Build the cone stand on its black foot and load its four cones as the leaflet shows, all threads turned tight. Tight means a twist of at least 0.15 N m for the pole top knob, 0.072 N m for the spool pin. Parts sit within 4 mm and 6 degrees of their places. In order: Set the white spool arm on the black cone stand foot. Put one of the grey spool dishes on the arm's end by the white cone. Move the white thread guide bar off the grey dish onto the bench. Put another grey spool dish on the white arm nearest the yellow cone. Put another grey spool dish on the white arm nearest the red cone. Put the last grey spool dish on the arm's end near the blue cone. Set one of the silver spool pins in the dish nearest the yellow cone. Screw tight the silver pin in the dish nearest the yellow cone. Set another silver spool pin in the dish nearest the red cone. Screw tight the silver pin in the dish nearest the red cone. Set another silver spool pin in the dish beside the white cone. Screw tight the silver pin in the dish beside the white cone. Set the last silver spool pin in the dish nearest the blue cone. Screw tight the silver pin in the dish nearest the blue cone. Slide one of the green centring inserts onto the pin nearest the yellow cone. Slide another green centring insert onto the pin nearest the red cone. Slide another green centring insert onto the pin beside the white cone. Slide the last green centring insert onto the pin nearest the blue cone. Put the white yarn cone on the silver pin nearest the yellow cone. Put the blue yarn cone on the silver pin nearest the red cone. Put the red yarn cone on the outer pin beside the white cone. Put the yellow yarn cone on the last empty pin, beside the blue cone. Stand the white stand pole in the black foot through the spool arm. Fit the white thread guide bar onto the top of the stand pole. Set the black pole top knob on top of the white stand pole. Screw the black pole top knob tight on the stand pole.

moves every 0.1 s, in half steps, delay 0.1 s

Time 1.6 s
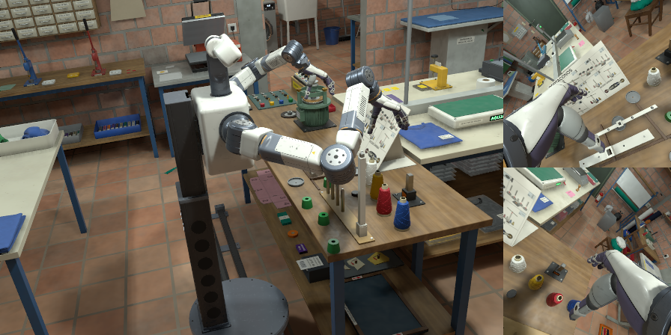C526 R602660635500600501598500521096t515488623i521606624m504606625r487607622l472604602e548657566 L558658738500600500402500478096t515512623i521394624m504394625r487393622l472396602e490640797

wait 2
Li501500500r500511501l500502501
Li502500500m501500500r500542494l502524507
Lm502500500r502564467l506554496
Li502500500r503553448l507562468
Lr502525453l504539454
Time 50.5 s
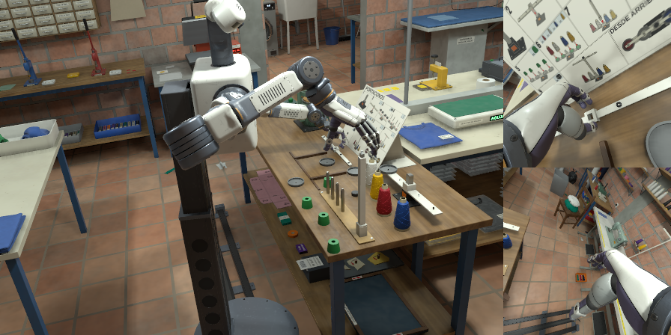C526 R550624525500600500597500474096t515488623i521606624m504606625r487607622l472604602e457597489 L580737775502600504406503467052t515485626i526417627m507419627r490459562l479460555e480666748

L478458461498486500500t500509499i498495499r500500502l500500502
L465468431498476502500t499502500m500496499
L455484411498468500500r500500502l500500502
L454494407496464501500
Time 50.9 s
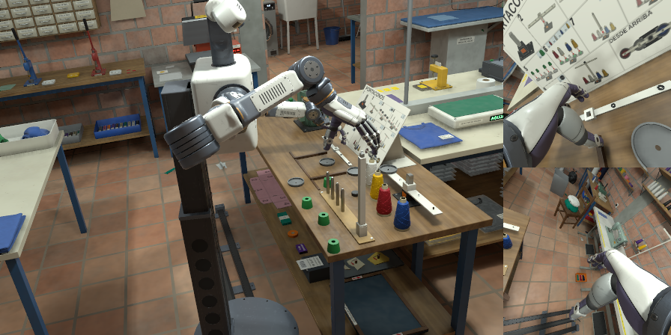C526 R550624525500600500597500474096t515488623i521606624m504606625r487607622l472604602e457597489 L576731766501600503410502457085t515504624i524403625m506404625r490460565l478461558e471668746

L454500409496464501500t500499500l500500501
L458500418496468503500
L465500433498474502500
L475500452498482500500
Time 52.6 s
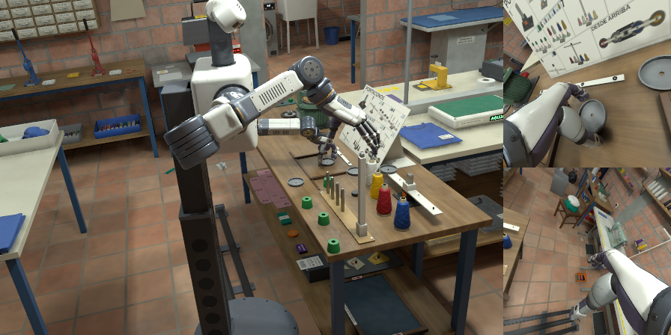C526 R550624525500600500597500474096t515488623i521606624m504606625r487607622l472604602e457596489 L565739744500600500427500432084t515503625i524403625m506404625r490460566l478461559e463681731

hold
Lt500496500i500505500m500505500
hold
Lt500496500i500505500m500505500
Lt500496500i500505500m500505500
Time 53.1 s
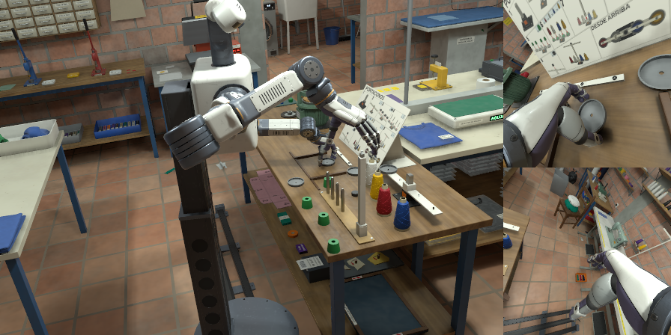C526 R550624525500600500597500474096t515488623i521606624m504606625r487607622l472604602e457596489 L565739744500600500427500432077t515500625i524407625m506407625r490460566l478461559e463681731

Lt500496500i500505500m500505500
Lt500496500i500505500m500505500
Lt500496500i500505500m500505500
Lt500501500i500505500m500505500
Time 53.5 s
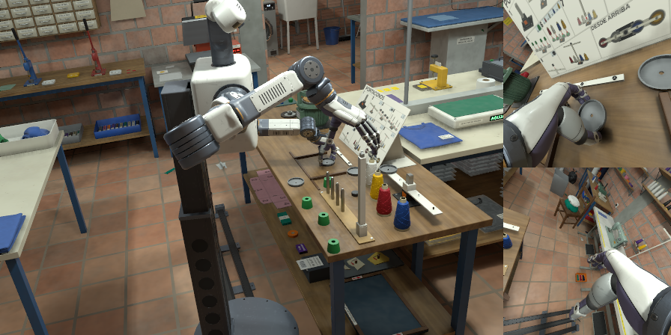C526 R550624525500600500597500474096t515488623i521606624m504606625r487607622l472604602e457596489 L565739744500600500427500432067t515496625i524413625m506413625r490460566l478461559e463681731

Lt500496500i500502500m500502500
Lt500488500i500504500m500503499r500500498l501500498
Lt501480499i499506500m500505499r500500497
Lt501481499i499507500m500507499l501499497
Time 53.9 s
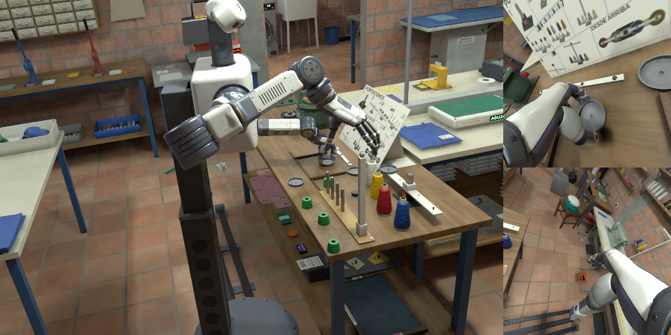C526 R550624525500600500597500474096t515488623i521606624m504606625r487607622l472604602e457596489 L565739744500600500427500432065t515495624i524414625m506414625r490460565l479461558e463681731

L500492500t501481499i499510500m500510499r500500497
L500476500r500500497l500500498
L500464500l500500498
L500462500r500500497l500500498
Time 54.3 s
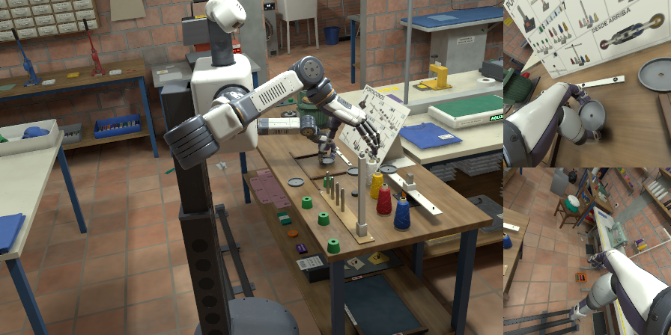C526 R550624525500600500597500474096t515488623i521606624m504606625r487607622l472604602e457596489 L565735744500600500427500432064t515494624i524415625m506414625r490460561l479460555e463680732

L500472500
Lr500499497l500499498
L500496500
hold
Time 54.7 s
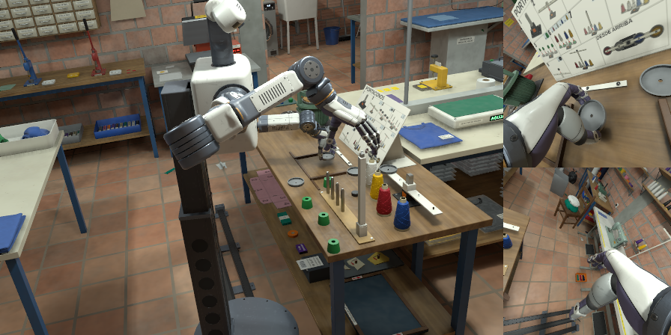C526 R550624525500600500597500474096t515488623i521606624m504606625r487607622l472604602e457596489 L565732744500600500427500432064t515494624i524415626m506414625r490459558l478459553e463679733

Lr500499498l500499498
L502498500
L509482502e508492511
L517462503r499499499
L527436505
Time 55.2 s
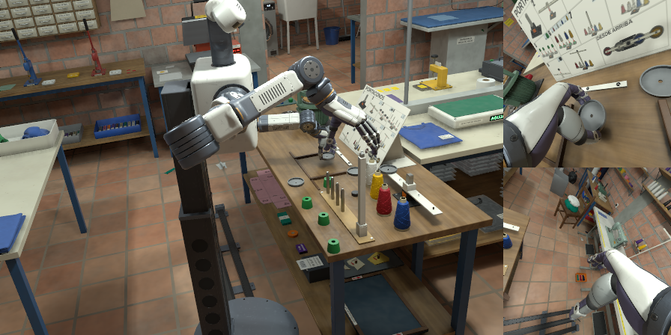C526 R550624525500600500597500474096t515488623i521606624m504606625r487607622l472604602e457596489 L566730745500600500427500432064t515494624i524415626m506414625r490458556l478458551e465678735

L534422506
L540408507
L542404506
L540408507
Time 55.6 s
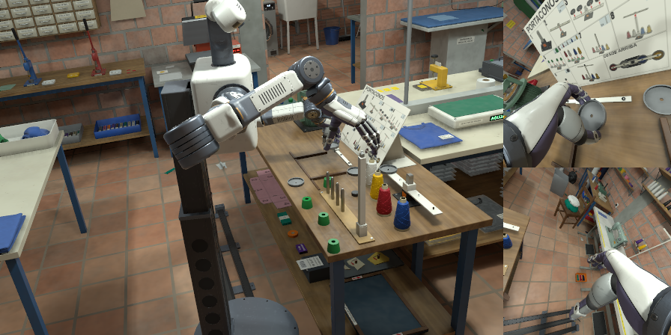C526 R550624525500600500597500474096t515488623i521606624m504606625r487607622l472604602e457596489 L572714746500600500427500432064t515494624i524415626m506414625r490458556l478458551e473675739

L536416507
L527434505
L521452504
L511474502
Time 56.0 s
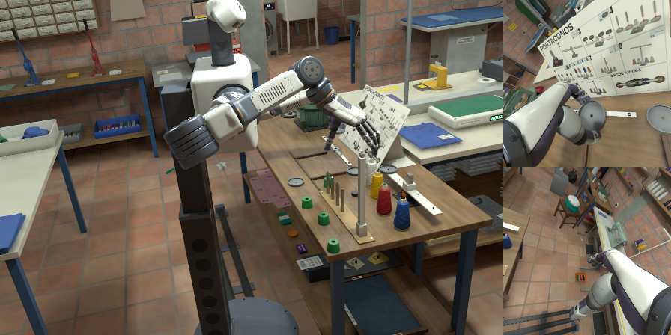C526 R550624525500600500597500474096t515488623i521606624m504606625r487607622l472604602e457596489 L578700747500600500427500432064t515494624i524415626m506414625r490458556l478458551e480673741

hold
L500498500
hold
hold
B500497496
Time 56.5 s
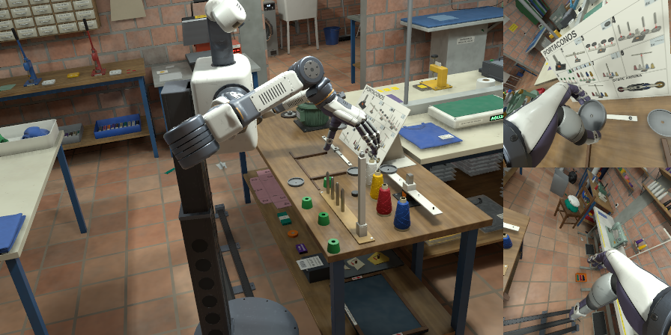C526 R550624525500600500597500474096t515488623i521606624m504606625r487607622l472604602e457596489 L580697747500600500427500432064t515494624i524415626m506414625r490458556l478458551e482672741

B502489484
B504478466
B507467449
B509459436
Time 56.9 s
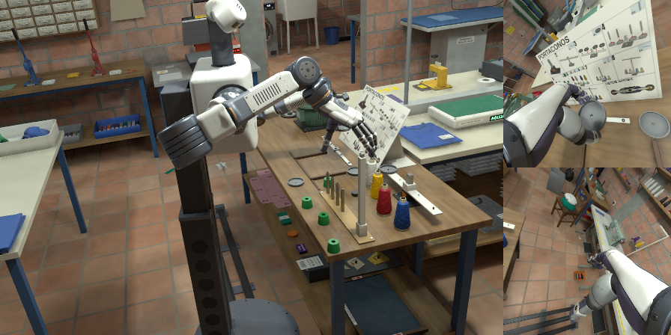C526 R544623516500600499595499468096t515488623i521606624m504606625r487607622l472604602e447596482 L588697735500600499422500437064t515494624i524415626m506414625r490458556l478458551e493672731

B512455430
B515455430
B516460436
L501502506500500500500 B514468448
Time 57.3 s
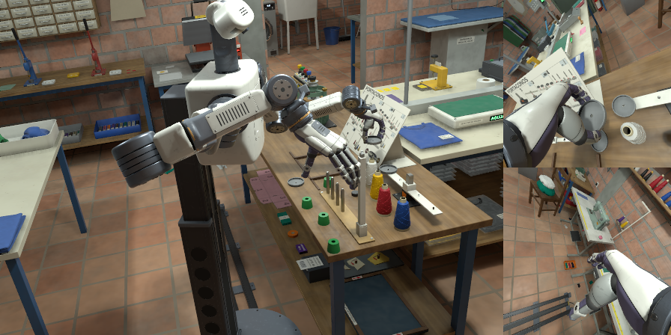C526 R526624480500600500587500450096t515488623i521606624m504606625r487607622l472604602e425596468 L612696687500600500412500453064t515494624i524415626m506414625r490458556l478458551e519672704

B510478462
B506489480
hold
hold
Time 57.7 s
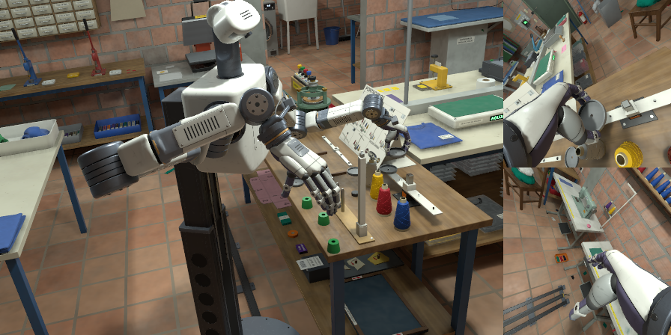C526 R516625465500600500582500442096t515488623i521606624m504606625r487607622l472604602e417596465 L621696663500600501408500462064t515494624i524415626m506414625r490458556l478458551e528672692

hold
hold
hold
L507520503500498500500t502481499
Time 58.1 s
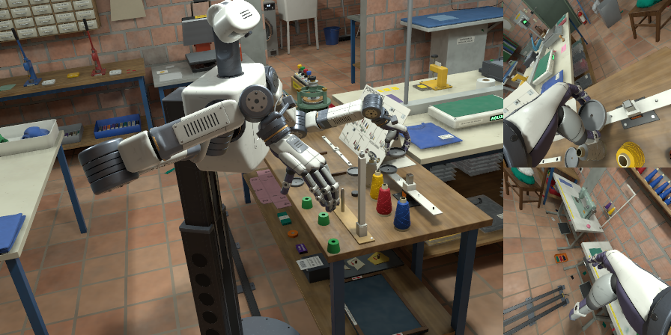C526 R517624467500600500582500443096t515488623i521606624m504606625r487607622l472604602e417596465 L621697666500600500408500461064t515494624i524415626m506414625r490458556l478458551e527672693

L515544514498494498500
L525572524494490499500
L529578525494490499500
L524572522496490499500
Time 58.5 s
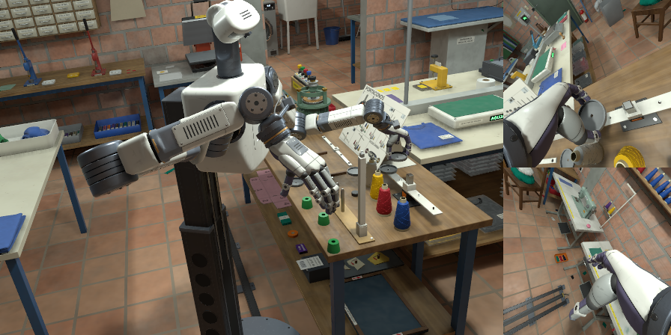C526 R517624467500600500582500443096t515488623i521606624m504606625r487607622l472604602e417596465 L624706668500600498410499457064t516494624i524415626m506415625r490458556l478458551e526675690

L519554515497492496500
L509532506
hold
L500500500500500500500
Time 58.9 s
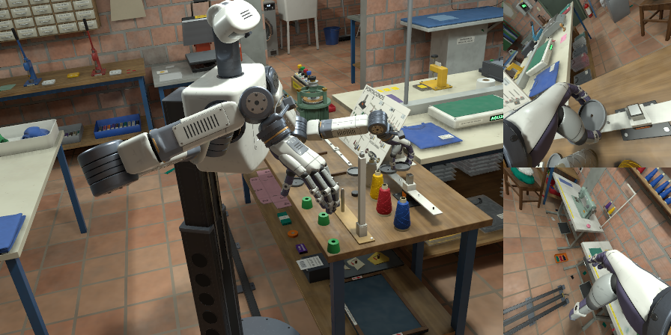C526 R517624466500600500582500443096t515488623i521606624m504606625r487607622l472604602e417596465 L628715670502600496411500454064t516494624i524415626m506415625r490458556l478458551e526677688

hold
hold
L500500500
hold
hold
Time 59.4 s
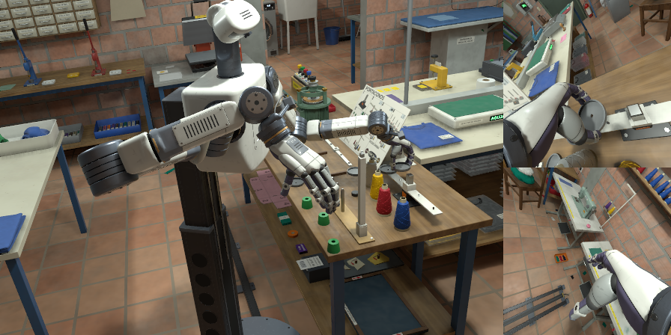C526 R517624467500600500582500443096t515488623i521606624m504606625r487607622l472604602e417596465 L628715671501600496411499454064t516494624i524415626m506415625r490458556l478458551e526676688

hold
hold
L500500502
Lt500481499
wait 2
L495512487502500502500
L491526473504500501500
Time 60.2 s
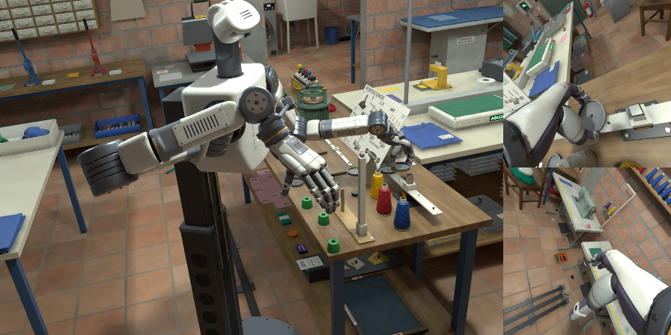C526 R517624467500600500582500443096t515488623i521606624m504606625r487607622l472604602e417596465 L627716670501600497411499454064t515494624i524415626m506415625r490458556l478458551e526677688

L490536467504500501500
L491536473504500501500
L495530483
L497524494
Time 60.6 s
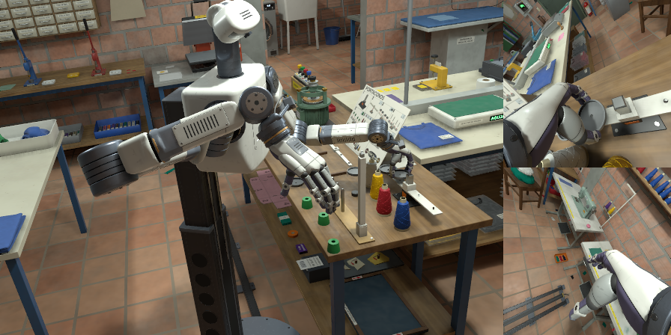C526 R517624466500600500582500443096t515488623i521606624m504606625r487607622l472604602e417596465 L626722665500600499411500454064t515494624i524415626m506415625r490458556l478458551e526679685

L500520500
L498522502
L500518500498500500500
L500512502496500499500
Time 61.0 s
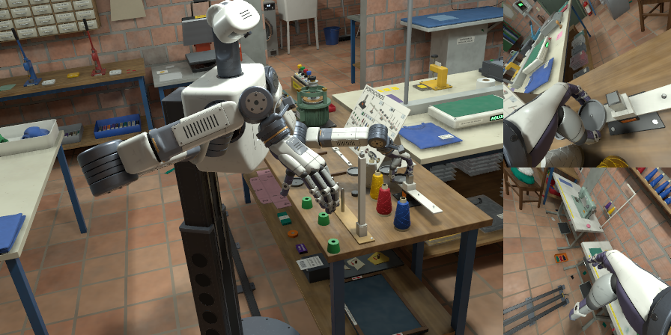C526 R517624467500600500582500443096t515488623i521606624m504606625r487607622l472604602e417596465 L625727665500600499411500454064t515494624i524415626m506415625r490458556l478458551e525680683

L500506502493500497500
L498506502
hold
hold
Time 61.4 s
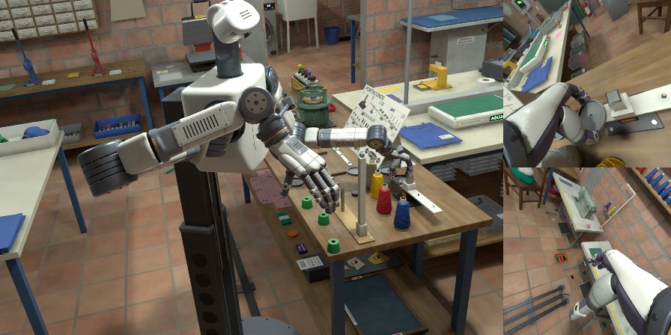C526 R517624466500600500582500443096t515488623i521606624m504606625r487607622l472604602e417596465 L626727665502600496411500454064t515494624i524415626m506415625r490458556l478458551e524680683

hold
Lt500490500i499505500m500505500
L500502502t501500500i500500501m500501500
Lt500502500i500498500m500498500
L498498502t500504500i500496500m500496500
L493482507498498500500t499509500i500490499m500489500r500501502l500501501
L486460515500494500500r501503503l501502505
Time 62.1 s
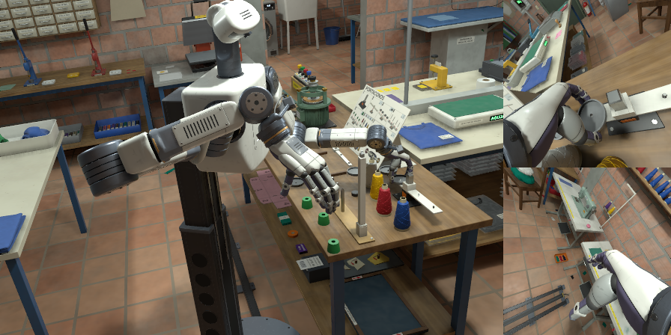C526 R517624467500600500582500443096t515488623i521606624m504606625r487607622l472604602e417596465 L625726666501600496412499453074t515499624i524410626m506410626r490458556l478458551e523680684

L471444532500486500500t500504500m500494500r500502506l500501503e484486532
L458436549500480500500r500501504l501502505
L447430563500476502500l500501504
L443428566500474502500t500499500r500500502
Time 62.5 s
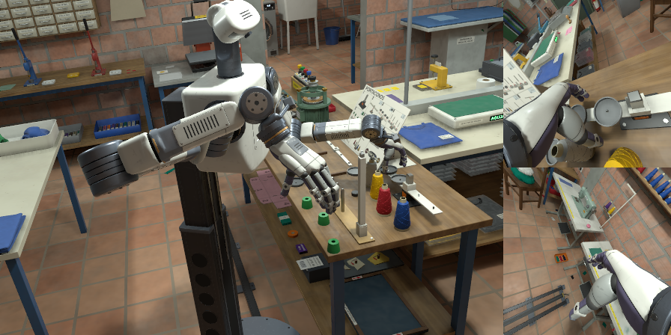C526 R517624467500600500582500443096t515488623i521606624m504606625r487607622l472604602e417596465 L618714674502600496418499443085t515504624i524404625m506404626r490460562l478461557e519677691

L441428566500472502500r500500502
L441430566500472502500r500500502l501500502
L433432565502470502500r500500502
L426440563502468502500r500500502
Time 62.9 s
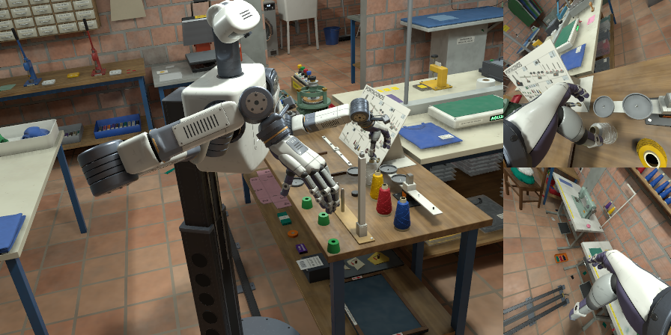C526 R517624467500600500582500443096t515488623i521606624m504606625r487607622l472604602e417596465 L606700687502600497430499429084t515503624i524404625m506404626r490460564l479461559e511675697

L415456559502464502500r500500502
L406472552500462502500e438500508
L397488546501460504500
L394496542501460504500
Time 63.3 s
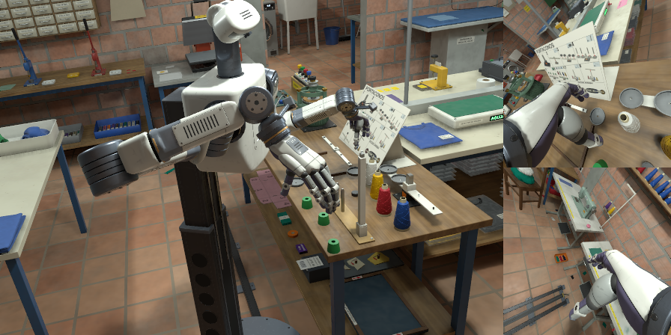C526 R517624467500600500582500443096t515488623i521606624m504606625r487607622l472604602e417596465 L588694697502600498450499414084t515503624i524404625m506404626r490460566l479461560e499675698

L392502541501460504500
L391504539500460502500e419508481
L392516532502460502500e414508473
L393530524502462502500e412506466
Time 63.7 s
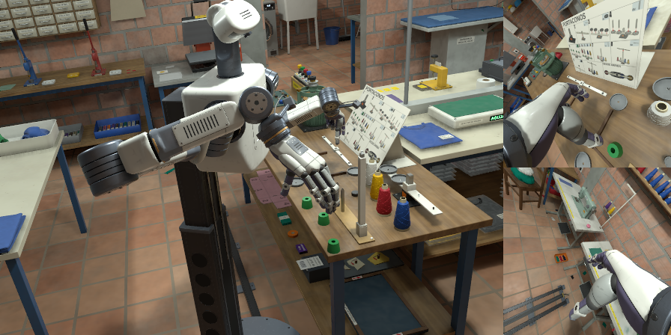C526 R517624467500600500582500443096t515488623i521606624m504606625r487607622l472604602e417596465 L567694705502600499474499403084t515503624i524404625m506404626r490460566l479461560e483677694

L398550511500466502500e410508454
L407566501500468502500e413506447
L415576494500472502500
L419580491500474502500
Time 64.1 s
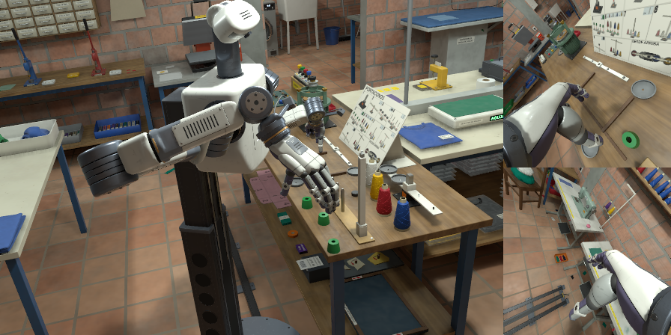C526 R517624467500600500582500443096t515488623i521606624m504606625r487607622l472604602e417596465 L548706706501600500496500400084t515503624i524404625m506404626r490460566l479461560e466678684

L421582488500476502500e426492443
L422582488500476502500e432474474
L424578488502476502500e442458505
L431570491500478502500e454458517
